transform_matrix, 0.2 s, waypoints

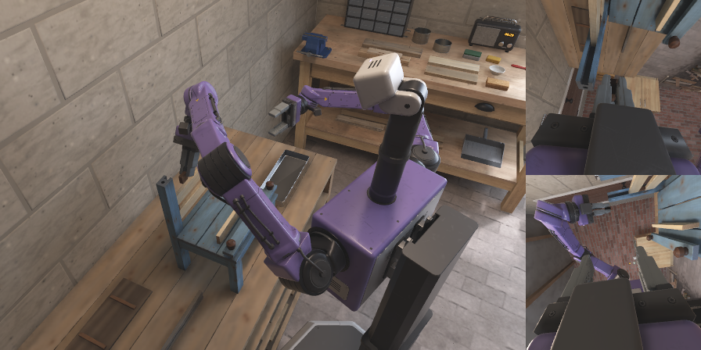R 527 -124 410, -9 100 0, 0 0 -100, 66. L 517 238 434, -19 50 -84, -94 -35 0, 11. Base. Camera -212 657 1196, 51 -51 -69, -70 -71 0
right matrix: 0.996 0.001 -0.093 0.527 0.093 0.001 0.996 -0.124 0.001 -1.000 0.001 0.410; gripper: 0.066
left matrix: 0.296 -0.936 -0.192 0.517 -0.789 -0.353 0.503 0.238 -0.539 0.002 -0.842 0.434; gripper: 0.011
base: 0.000 0.000 0.000

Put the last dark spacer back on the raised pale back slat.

right matrix: 0.995 0.002 -0.099 0.527 0.099 0.000 0.995 -0.123 0.002 -1.000 0.000 0.410
left matrix: 0.286 -0.938 -0.194 0.543 -0.786 -0.346 0.513 0.249 -0.548 0.006 -0.836 0.455; gripper: 0.000
